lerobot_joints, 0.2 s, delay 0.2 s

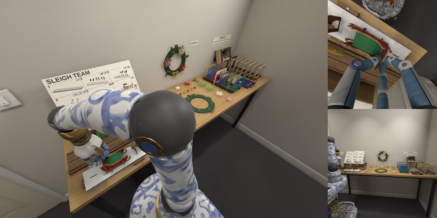R joints -41 2 -11 115 0 65 -58, 358 171 112, -4 -2 -100, 4 100 -3, 1, tips 0 -10 147, 6 5 147, -6 5 146. Torso joints 402. Base. Head -38 42. Camera 6 100 613, 59 -46 -67, -61 -79 0
{"j1.pos": -40.6, "j2.pos": 2.3, "j3.pos": -10.9, "j4.pos": 114.8, "j5.pos": 0.3, "j6.pos": 65.5, "j7.pos": -58.4, "grip.pos": 0, "thumb_x.pos": 0.0, "thumb_y.pos": -9.5, "thumb_z.pos": 146.7, "index_x.pos": 5.9, "index_y.pos": 4.7, "index_z.pos": 146.7, "middle_x.pos": -6.4, "middle_y.pos": 4.7, "middle_z.pos": 146.1, "t1.pos": 402.2, "forward.pos": 0.0, "left.pos": 0.0, "turn_left.pos": 0.0, "pan.pos": -37.9, "tilt.pos": 42.1}

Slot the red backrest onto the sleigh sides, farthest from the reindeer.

{"j1.pos": -40.4, "j2.pos": 2.7, "j3.pos": -10.9, "j4.pos": 115.9, "j5.pos": 0.4, "j6.pos": 63.9, "j7.pos": -58.5, "grip.pos": 0, "thumb_x.pos": 0.0, "thumb_y.pos": -0.1, "thumb_z.pos": 142.0, "index_x.pos": -4.5, "index_y.pos": -3.0, "index_z.pos": 140.1, "middle_x.pos": 3.4, "middle_y.pos": -1.7, "middle_z.pos": 139.7, "t1.pos": 402.2, "forward.pos": 0.0, "left.pos": 0.0, "turn_left.pos": 0.0, "pan.pos": -37.8, "tilt.pos": 42.1}
